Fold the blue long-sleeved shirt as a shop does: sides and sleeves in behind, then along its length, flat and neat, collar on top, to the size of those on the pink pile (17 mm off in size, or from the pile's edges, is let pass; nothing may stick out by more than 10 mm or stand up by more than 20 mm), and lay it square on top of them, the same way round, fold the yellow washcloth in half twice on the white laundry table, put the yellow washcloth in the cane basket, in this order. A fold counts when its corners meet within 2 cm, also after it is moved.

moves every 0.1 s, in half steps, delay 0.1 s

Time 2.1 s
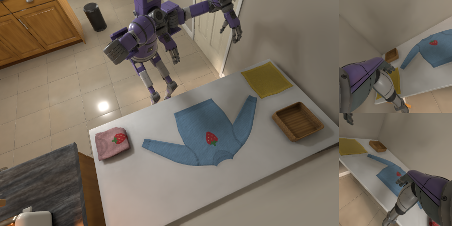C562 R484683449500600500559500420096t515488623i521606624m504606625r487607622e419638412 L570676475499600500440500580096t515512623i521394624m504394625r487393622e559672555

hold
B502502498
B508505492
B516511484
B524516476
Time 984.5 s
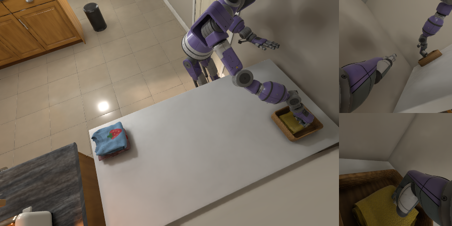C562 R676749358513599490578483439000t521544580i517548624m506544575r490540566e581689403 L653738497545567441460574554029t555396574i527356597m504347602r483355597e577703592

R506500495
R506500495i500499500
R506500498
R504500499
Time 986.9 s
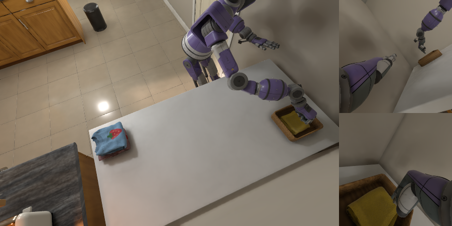C562 R669734357513598487570482430000t521544580i518548625m506544575r490540566e569688395 L653738497544567441460574554029t555396574i527356597m504347602r483355597e577703592

R418494515501532502500
R427494513501530502500
R456498508501518502500
hold
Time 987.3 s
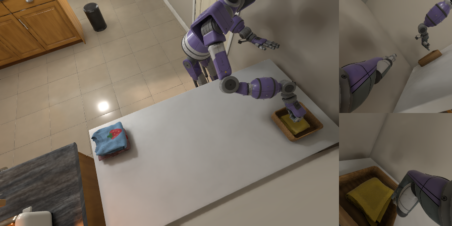C562 R652733360510599486553483417000t521544580i518548625m506544575r490540566e558691393 L653738497544567441460574554029t555396574i527356597m504347602r483355597e577703593

R497500500
R500500500500500500500
hold
R497498502499502498500
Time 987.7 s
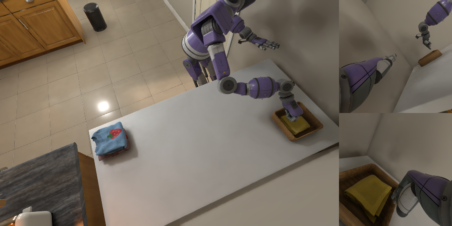C562 R652733360509599486552483416000t521544580i518548625m506544575r490540566e558691393 L653738497545567441460574554029t555396574i527356597m504347602r483355597e577703593

R480492510493506498500
R462484519488512494500
R449478526484516492500e456506496
R443476528481518492500e456504496
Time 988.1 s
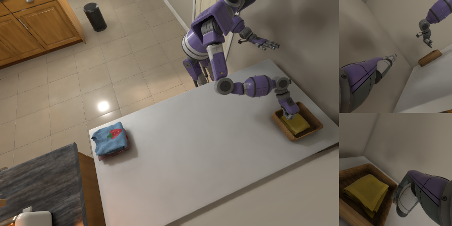C562 R645730364512597477545474414000t521544580i518548625m506544575r490540566e552692392 L653738497544567441460574554029t555396574i527356597m504347602r483355597e577703592

R446478528481516492500
R455482524484514492500
R472490513492510496500
R491498504
